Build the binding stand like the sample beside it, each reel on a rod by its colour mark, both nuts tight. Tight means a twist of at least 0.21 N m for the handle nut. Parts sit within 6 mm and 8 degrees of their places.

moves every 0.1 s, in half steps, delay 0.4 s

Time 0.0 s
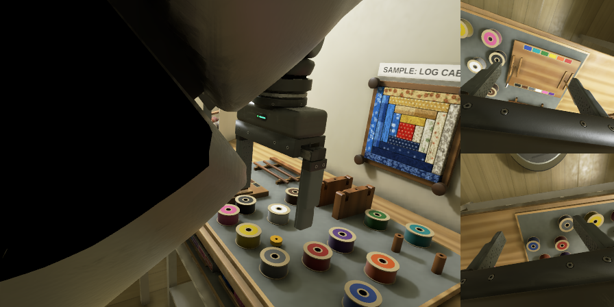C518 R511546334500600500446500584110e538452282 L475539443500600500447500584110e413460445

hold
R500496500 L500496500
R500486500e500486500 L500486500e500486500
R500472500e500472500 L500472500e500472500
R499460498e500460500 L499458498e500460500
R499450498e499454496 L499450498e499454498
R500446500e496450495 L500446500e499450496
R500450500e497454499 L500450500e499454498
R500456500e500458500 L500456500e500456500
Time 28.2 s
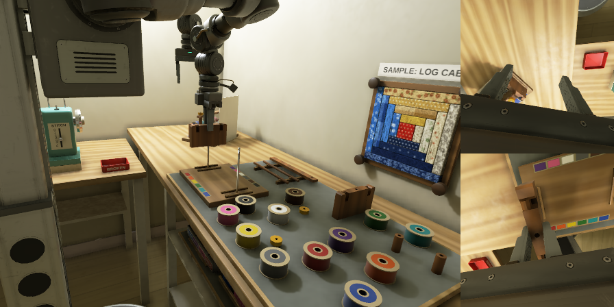C518 R480565491500600500546499411019e509469446 L456525545500600500401500485076e402438567

R500520500e497512499
hold
hold
hold
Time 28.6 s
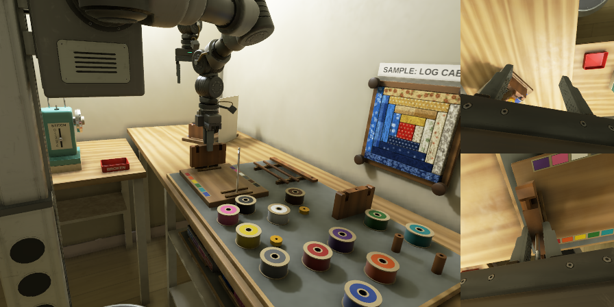C518 R480579491500600500546500411019e508478447 L456525545500600500401500485076e402438567

R500502500500500500521
hold
hold
hold
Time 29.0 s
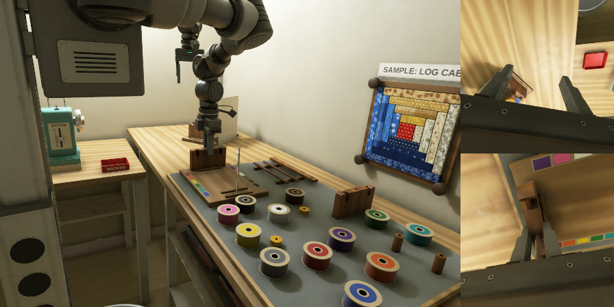C518 R480581491500600500546500411019e507479448 L456525545500600500401500485076e402438567

hold
hold
hold
hold
R506472500
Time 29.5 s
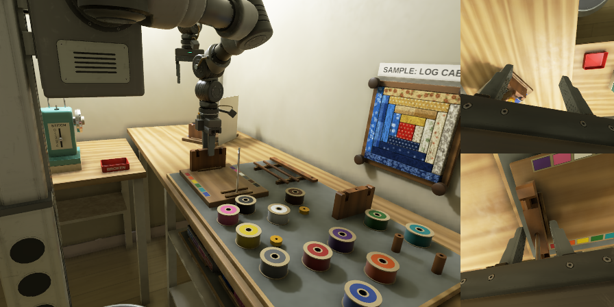C518 R480581491500600500546500411040e507479448 L456525545500600500401500485076e402438567

R519446500
R553438501
R586454498
R610466495
R614478489
R614484483
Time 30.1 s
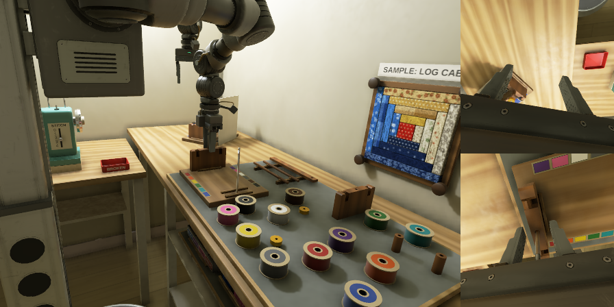C518 R482574491500600500546500411040e510473445 L456525545500600500401500485076e402438567

R613488477
R612490469
R609492461e533486459
R606496458
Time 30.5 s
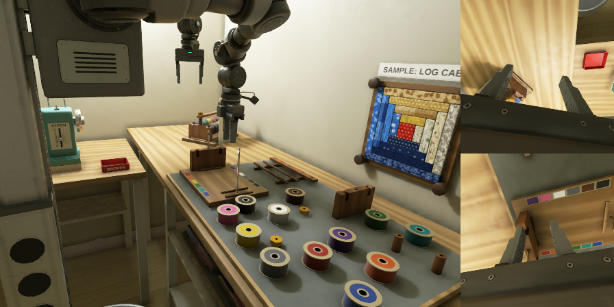C518 R504568490500600500546500411040e519468437 L456525545500600500401500485076e402438567

R606496452
R602500447
R600500441
R594502435e531512449
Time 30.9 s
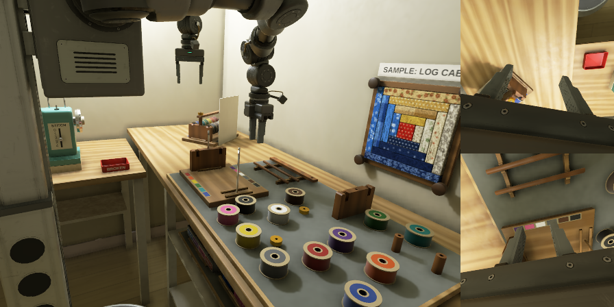C518 R526566484500600500546500411040e526466429 L456525545500600500401500485076e402437567

R592504429e532514445
R586506424e533516440
R584508419e530520439
R579510416e525516443
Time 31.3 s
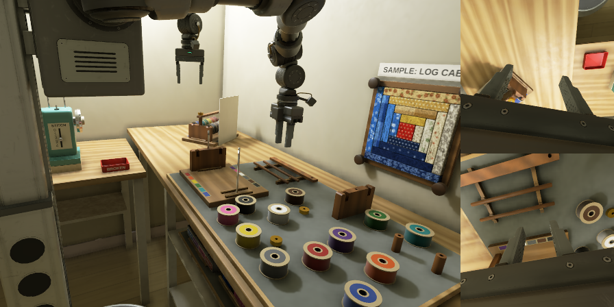C518 R545566475500600500546500411040e531466422 L456525545500600500401500485076e402438567

R574514412e523520442
R569516409500500500500e520522440
R563522405
R555526407
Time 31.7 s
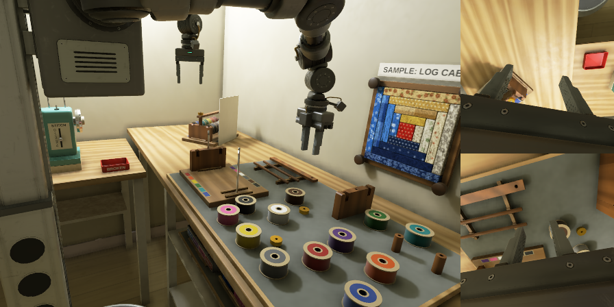C518 R563567460500600500546500411040e538469410 L456525545500600500401500485076e402438567

R546532411e515530444
R532532432
R518530458
R507520483
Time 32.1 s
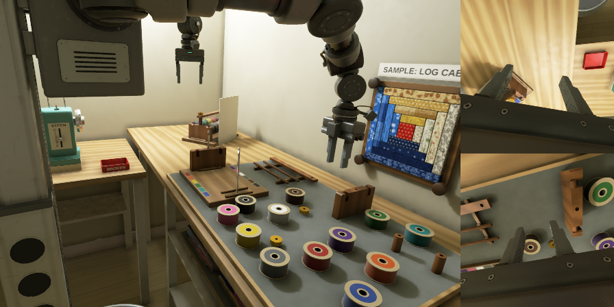C518 R578570441500600500546500411040e542474398 L456525545500600500401500485076e402438567

hold
hold
hold
hold
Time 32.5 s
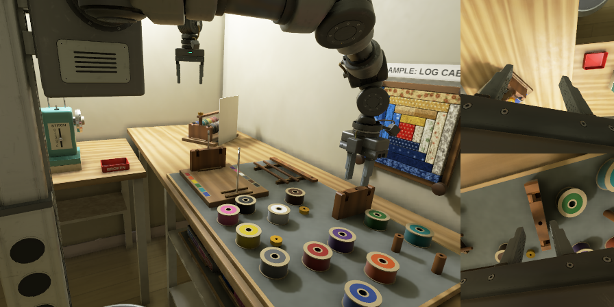C518 R585578426500600500546500411040e544480389 L456525545500600500401500485076e402438567

R500518500
R498534501
R498540501
R500530500500500500460
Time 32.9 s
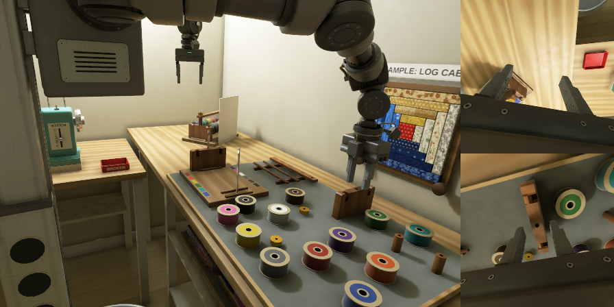C518 R585578426500600500546500411040e544480389 L456525545500600500401500485076e402438567

R500518500
hold
hold
hold
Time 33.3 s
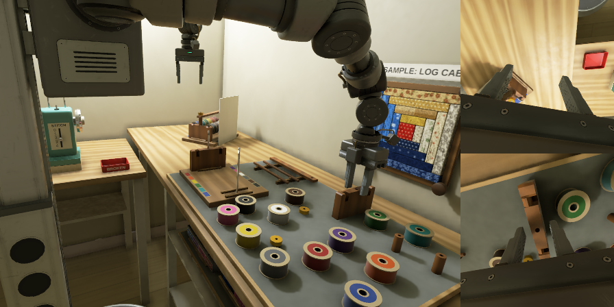C518 R585583426500600500546500411040e544484391 L456525545500600500401500485076e402438567

hold
hold
R494472500500494500500
R484444503500488500500
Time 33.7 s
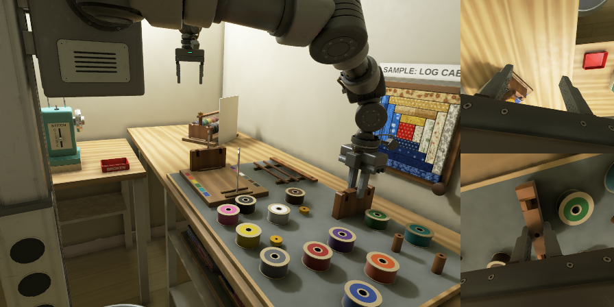C518 R585586426500600500546500411019e543485391 L456525545500600500401500485076e402438567

R461422509500478500500
R436420511500470500500
R421424516500466500500
R415430518500466500500
R410436520501466502500
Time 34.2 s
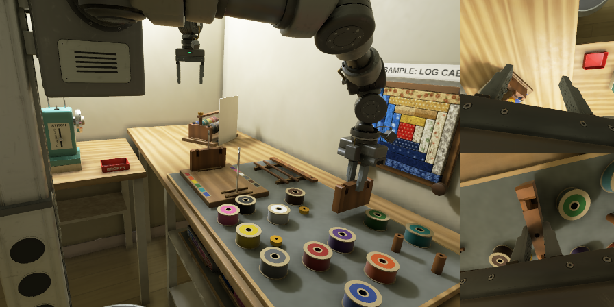C518 R583579427500600500551500414019e544481389 L456525545500600500401500485076e402438567

R407440519501466502500
R405442519499466503500
R405444519498466501500e491452505
R403446520500466500500e489452512
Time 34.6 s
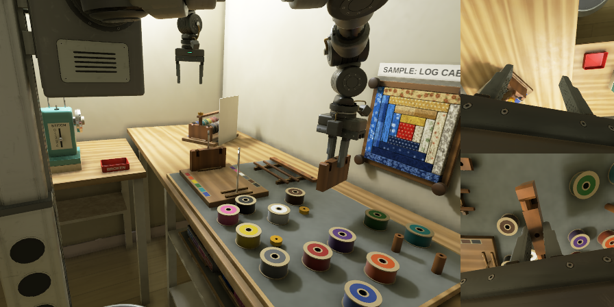C518 R567564430501600500570499428019e545468381 L456525545500600500401500485076e402438567

R401450521501466502500
R401452521499466503500
R400456521499466503500
R400460521500466500500
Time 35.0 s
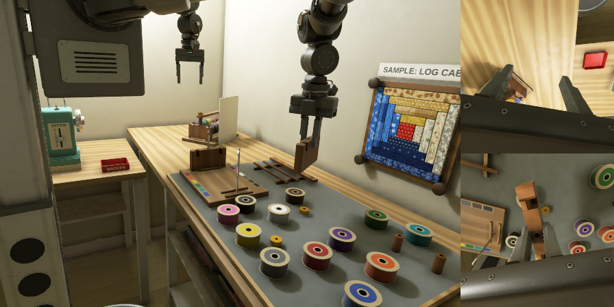C518 R548552434501600500585499447019e544458378 L456525545500600500401500485076e402438567

R396464522500466500500
R396474522498466501500
R402486522499468503500e479476562
R429504515501476502500
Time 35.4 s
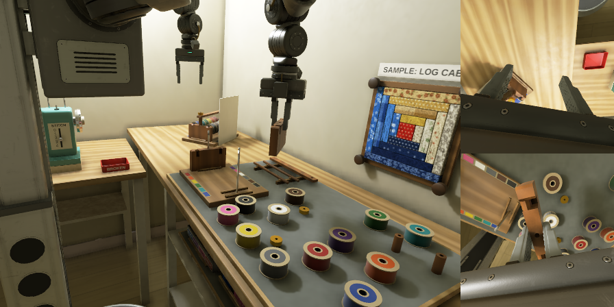C518 R526542438501600500596499471019e541448384 L456525545500600500401500485076e402438567

R457518510501476502500
R482516504500444500500
R496508499500408500500
R499500498500386500500
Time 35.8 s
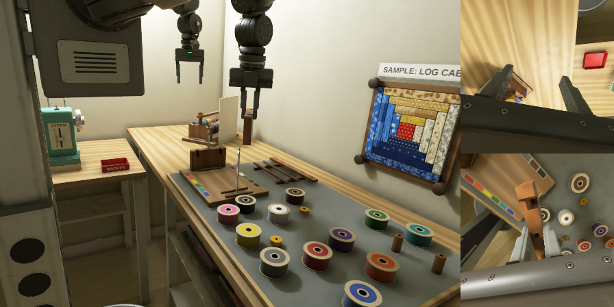C518 R508539442501600500600499491019e538444394 L456525545500600500401500485076e402438567

R499498498498382501500e499492498
R500498500498384501500
R501498502500382500500
R500500500500382500500
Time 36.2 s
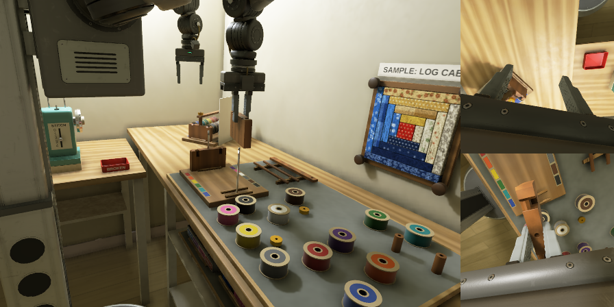C518 R505541442500600500593499537019e537445398 L456525545500600500401500485076e402438567

R499500498500382500500e498494501
R499500498500382500500
R500498500500388500500
R500498500500428500500
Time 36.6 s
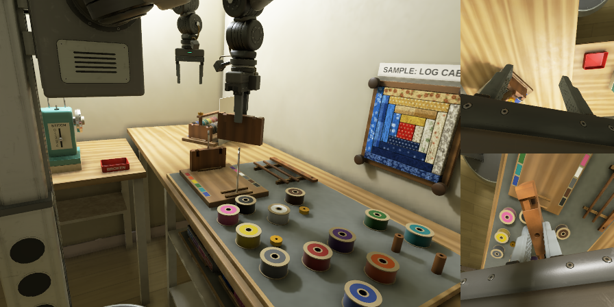C518 R505541443500600500536500593019e537445398 L456525545500600500401500485076e402438567

R500498500500470500500
hold
hold
R500500500
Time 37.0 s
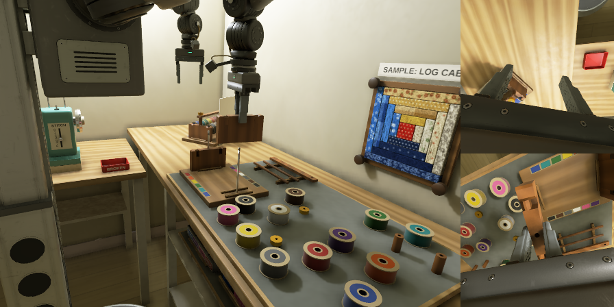C518 R505541443500600500456500590019e537444398 L456525545500600500401500485076e402438567

R500504500
R500508500497500499500
R500512500
R500512500
R500512500e501504502
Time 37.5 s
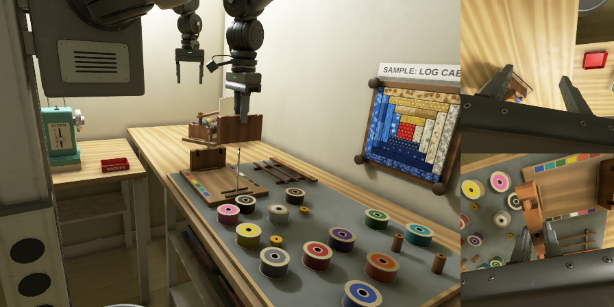C518 R505541443500600500454500589019e537444398 L456525545500600500401500485076e402438567

R500510500e501502502
R500510500
R500510500
R500512500
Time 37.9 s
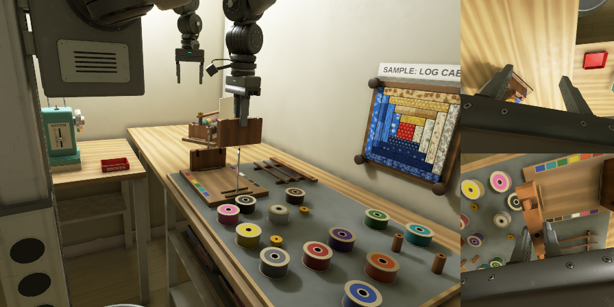C518 R505544443501600499454501589019e537446400 L456525545500600500401500485076e402438567

R500510500
R500510500
R500510500
R497512499
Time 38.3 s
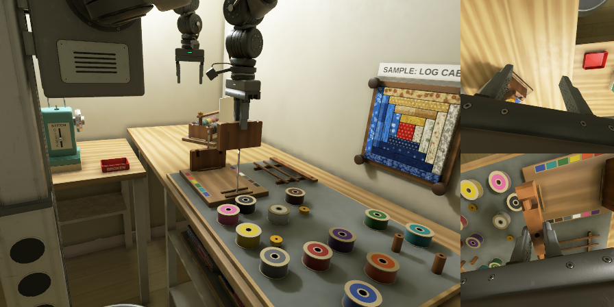C518 R505547443501600499454501589019e537448401 L456525545500600500401500485076e402438567

R497512499
R500510500
R500510500
R500500500
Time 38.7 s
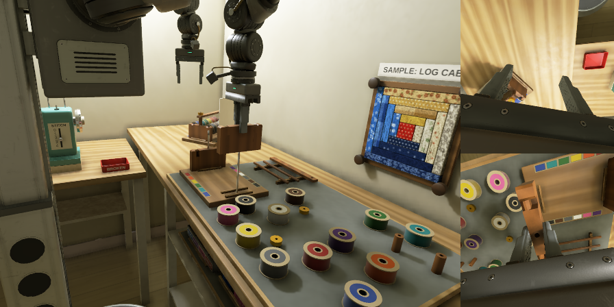C518 R505549443501600499454501589019e537449401 L456525545500600500401500485076e402438567

hold
hold
hold
hold
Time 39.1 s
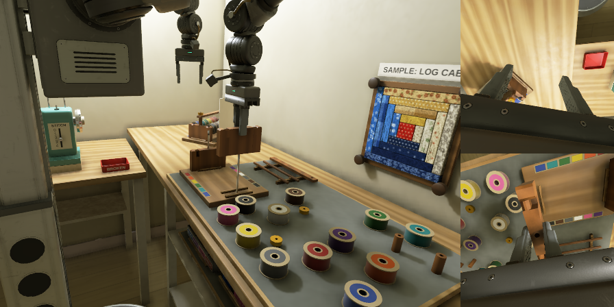C518 R505550443501600499454501589019e538451402 L456525545500600500401500485076e402438567

hold
hold
hold
R503500501
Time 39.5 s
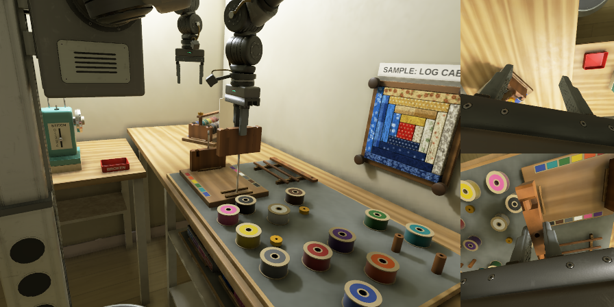C518 R505550443501600499454501589019e538451402 L456525545500600500401500485076e402438567

hold
R498500501
hold
R496500499
R497500499
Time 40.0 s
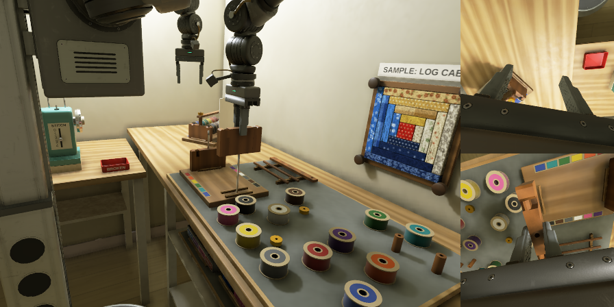C518 R505550443501600499454501589019e538451402 L456525545500600500401500485076e402438567

R499502498
hold
R501502497
hold
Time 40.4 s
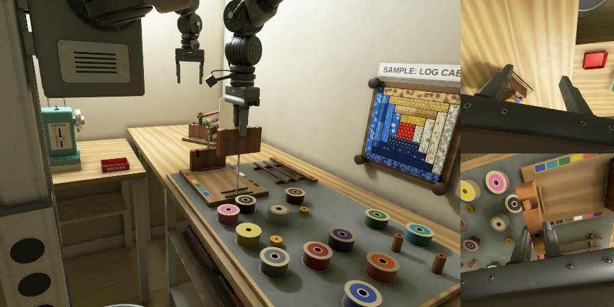C518 R505550443501600499454501589019e537451402 L456525545500600500401500485076e402438567

R502500499
R500500500
R498502501
hold
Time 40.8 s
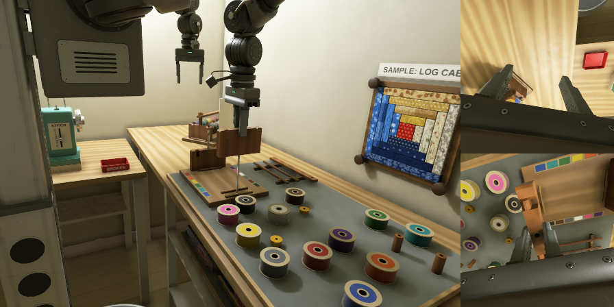C518 R505551442501600499454501589019e538451402 L456525545500600500401500485076e402438567

hold
hold
R500528500
R500562500
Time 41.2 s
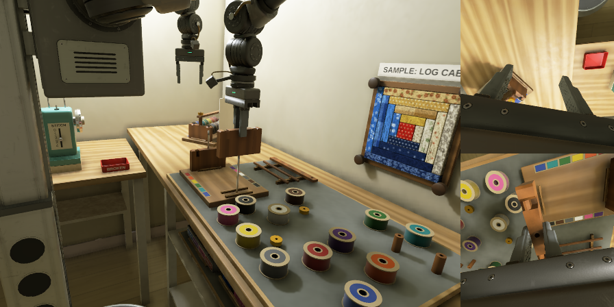C518 R505551443501600499454501589019e538452402 L456525545500600500401500485076e402438567

R500590500
R500598500
R500594500
R500578500502500499500
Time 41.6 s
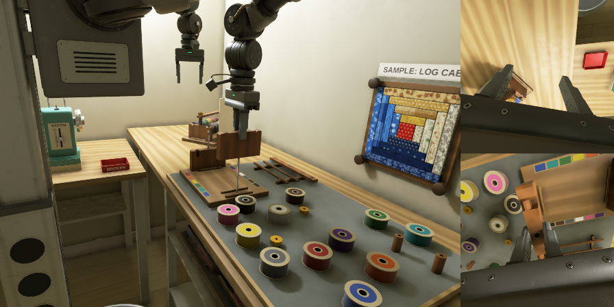C518 R505557443501600499454501589019e538457403 L456525545500600500401500485076e402438567

R500558500
R499540498
R500520500
R498506501
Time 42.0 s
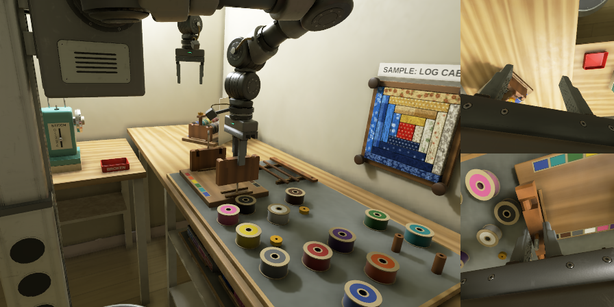C518 R505574443500600499454501589019e539470406 L456525545500600500401500485076e402438567

hold
hold
R500500500500500500521
hold
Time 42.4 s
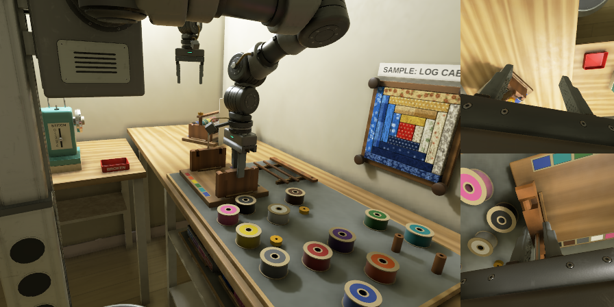C518 R505581443501600500454500589019e539478406 L456525545500600500401500485076e402438567

hold
hold
hold
hold
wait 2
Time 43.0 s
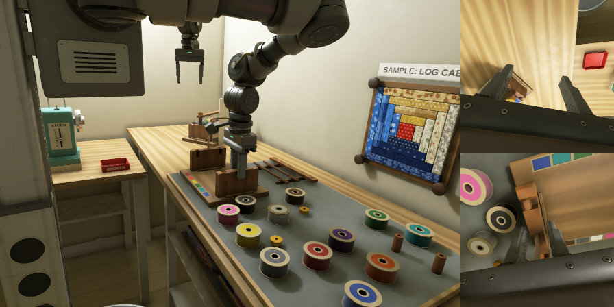C518 R505581443501600500454500589039e539478406 L456525545500600500401500485076e402438567

R506470500500504500500e500468500 L521496489501492497460
R517444501500510500536 L547496476501482497460
R551440502500522500500 L568516464501476497460
R585460497500534500500 L581542458501472496468
R609476491500540500500 L586560456503470495500
R612488481500540500500 L585566457503470495500
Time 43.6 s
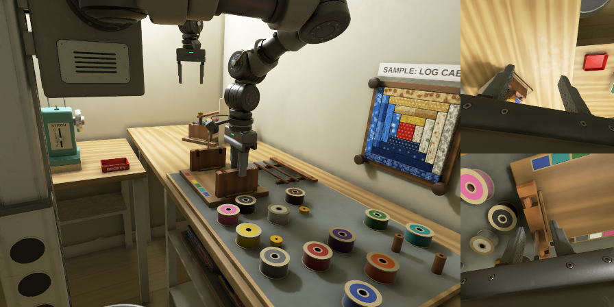C518 R506577443501600500455500590040e540476406 L459525544501600500402501482065e403437567

R608496470500540500500 L579568459502470493500
R602502459500540500500 L575570460501470491500
R596508447500540500500 L575572460501470491500
R588512436500540500500 L576574462500470494500e576552457
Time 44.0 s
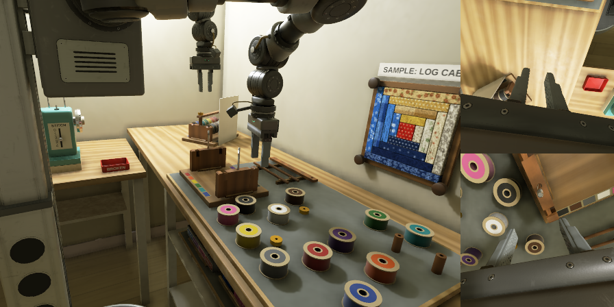C518 R526569441500600500481500598076e543467393 L477535534503600502408504460026e425443561

R582518424500540500500 L576576462500470494500
R571520417500538500500 L574576462500470494500
R560524410499540498500 L570578464499470492500
R550526405499540498500e498512420 L569580466499470492500
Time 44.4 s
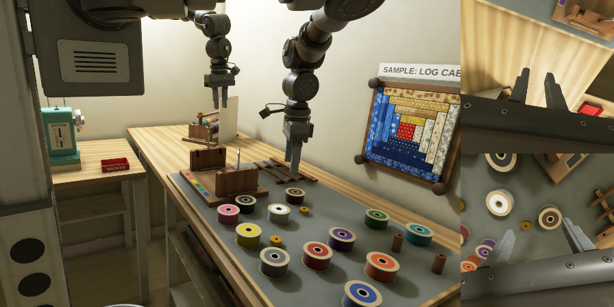C518 R546571431500600500509500600076e545469380 L492550526507600504419508442026e442454554

R536530401500540500500e495514422 L567582467501470491500
R527532398500540500500 L565584468501470491500
R517540399500538500500 L560586471499472492500
R509544408500536500500 L551584476499474492500
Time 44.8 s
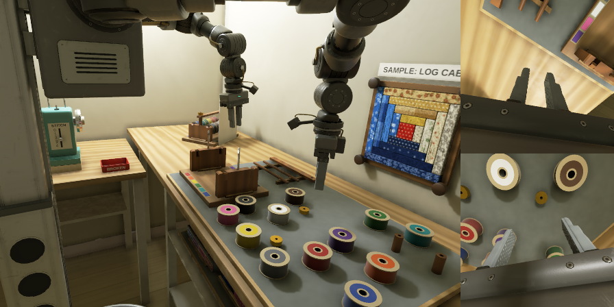C518 R558575416500600500533500594076e546471368 L505564520510599505431510428026e452464546

R503542434500528500500 L535570484500478494500
R499536460499520498500 L519550494498476494500
R497522486499510498500 L509526501494446494500
L501510504487410492500
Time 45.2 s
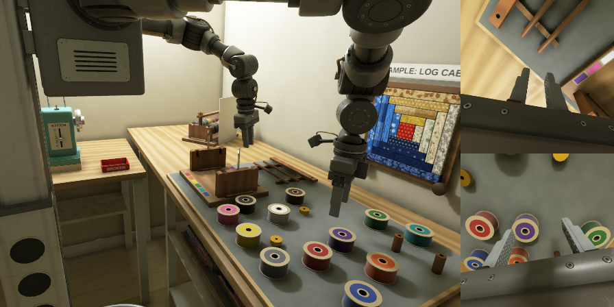C518 R563582395499600500558500582076e544475352 L518581513513599507448513415026e462479535

R501498502 L499502503482388489500
R500498500500500500500 L499500503482384489500
L500500500482384491500
L499498498482384491500
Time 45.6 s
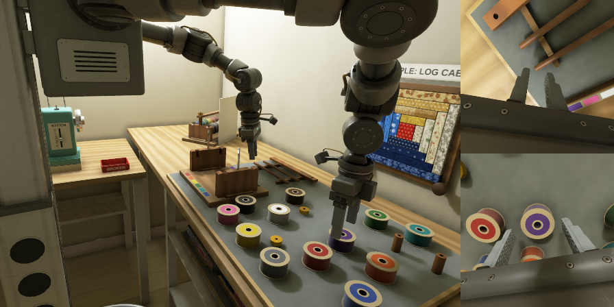C518 R563589388500600500568500574076e542480345 L522590511515599508476511404026e465490528

L500500500482384491500
L498500501482384491500
L498500501482384491500
L500500500482384491500
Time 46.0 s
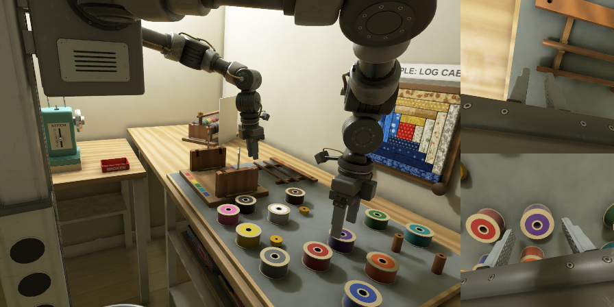C518 R563588388500600500568500574076e542480345 L522590511515598508563496422026e461498530

L500500500482384491500e493524498
L500500500482392491500
L500500500489430493500
L500500500495470497500
